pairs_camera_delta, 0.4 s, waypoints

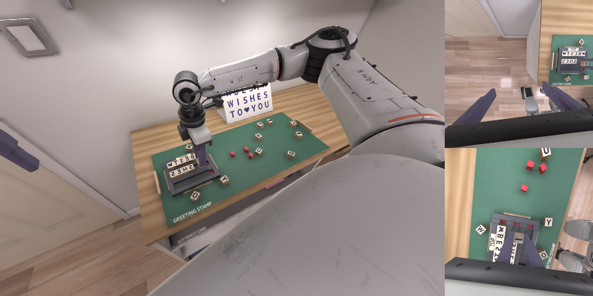R -77 39 528, 1 68 74, 48 64 -60, 25. L -377 53 217, 0 68 74, 82 -43 39, 128. Base. Camera 493, 0 -68 -74

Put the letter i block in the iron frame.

R: position x=-15 y=+1 z=+7 rotation rx=+0.0 ry=+0.8 rz=+1.6 grip=-4 | L: position x=+0 y=+0 z=+0 rotation rx=+0.0 ry=+0.0 rz=+0.0 | base forward=+0 left=+0 turn_left=+0.0
